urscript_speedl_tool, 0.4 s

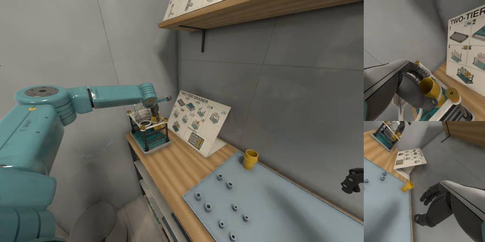R 391 275 140, 16 94 30, -14 -28 95, 36, tips 15 21 124, 24 72 125, 6 72 126. L -148 316 625, 11 97 21, 42 15 -90, 63, tips 15 -8 125, 24 -85 125, 6 -86 126. Base. Head 34 29. Camera 507, 0 49 87, 100 0 0

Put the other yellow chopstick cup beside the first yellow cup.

speedl(in_tool([0.000, 0.000, 0.000, 0.00, 0.00, 0.00]), a=5) # right
rq_move(161) # right
set_thumb([0.000, 0.000, 0.000]) # right
set_index([0.000, 0.000, 0.000]) # right
set_middle([0.000, 0.000, 0.000]) # right
speedl(in_tool([0.017, 0.000, -0.057, 0.01, -0.01, 0.01]), a=5) # left
rq_move(86) # left
set_thumb([0.000, 0.000, 0.000]) # left
set_index([0.000, 0.000, 0.000]) # left
set_middle([0.000, 0.000, 0.000]) # left
set_base([0.000, 0.000, 0.000])
set_head([0.00, 0.00])
